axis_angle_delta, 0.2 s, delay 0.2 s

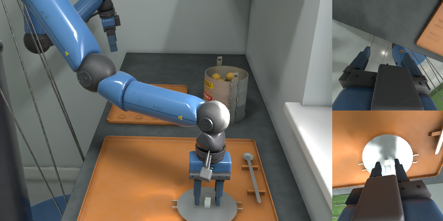R 512 -543 852, 0 0 -100, 99 -16 0, 39. L 303 356 967, 15 9 -99, 1 -100 -9, 94. Base. Camera 308 -1314 1494, 12 88 -45, 99 -13 0

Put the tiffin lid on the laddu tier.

right position: 0.0 0.0 0.0; gripper: 0.0
left position: 0.0 0.0 0.0
base: 0.0 0.0 0.0
